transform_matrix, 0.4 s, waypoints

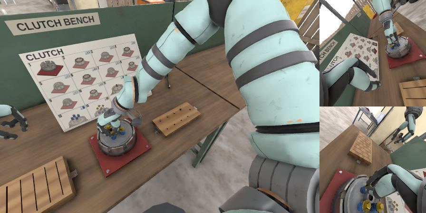R 433 -42 127, 0 0 -100, 33 94 0, 6, tips 13 30 103, 20 45 105, 4 51 105. L 477 176 222, 0 -1 -100, -61 79 -1, 5, tips 13 -27 105, 13 -52 106, 6 -37 62. Base. Head -29 41. Camera 116 -40 550, 60 -37 -71, -48 -87 5
right matrix: -0.943 0.332 -0.002 0.433 0.332 0.943 0.001 -0.042 0.003 0.000 -1.000 0.127; gripper: 0.006; thumb: 0.013 0.030 0.103; index: 0.020 0.045 0.105; middle: 0.004 0.051 0.105
left matrix: -0.790 -0.613 0.001 0.477 -0.613 0.790 -0.008 0.176 0.005 -0.007 -1.000 0.222; gripper: 0.005; thumb: 0.013 -0.027 0.105; index: 0.013 -0.052 0.106; middle: 0.006 -0.037 0.062
base: 0.000 0.000 0.000
head: -0.509 0.708

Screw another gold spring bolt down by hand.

right matrix: -0.328 0.945 -0.003 0.436 0.945 0.328 0.004 -0.042 0.005 -0.002 -1.000 0.127; gripper: 0.000; thumb: 0.015 0.045 0.097; index: 0.018 0.037 0.101; middle: 0.004 0.041 0.101
left matrix: -0.790 -0.613 0.000 0.478 -0.613 0.790 -0.007 0.177 0.004 -0.006 -1.000 0.221; thumb: 0.013 -0.028 0.105; middle: 0.005 -0.037 0.062
